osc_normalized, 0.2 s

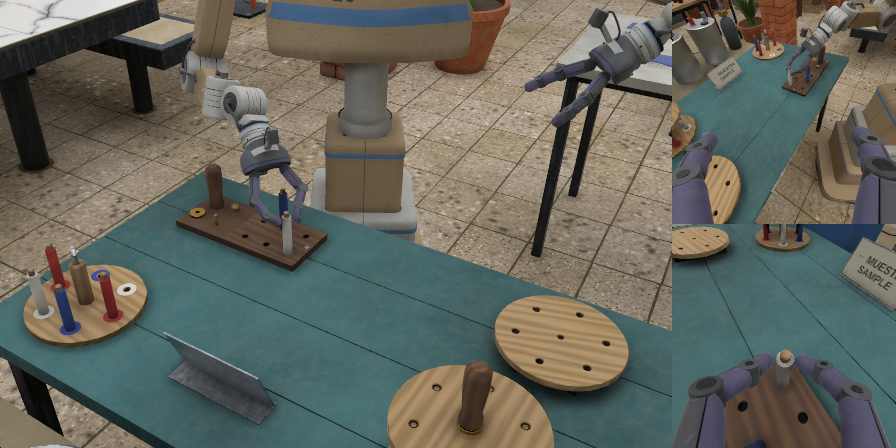R 437 -149 91, 71 37 -60, 47 -89 0, 20, tips 0 -19 146, 0 18 146. L 432 280 318, 8 -82 -56, -100 -6 -5, 126, tips 0 75 146, 0 -74 147. Base. Camera 1457 -38 776, -82 -2 -57, -2 100 0

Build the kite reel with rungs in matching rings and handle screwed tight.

[0.001, 0.000, -0.020, 0.000, 0.000, 0.000, 0.80, 0.000, 0.017, 0.000, 0.000, -0.019, 0.000, 0.000, 0.000, 0.000, 0.000, 0.000, 0.000, -1.00, 0.000, 0.000, 0.000, 0.000, 0.000, 0.000, 0.000, 0.000, 0.000]
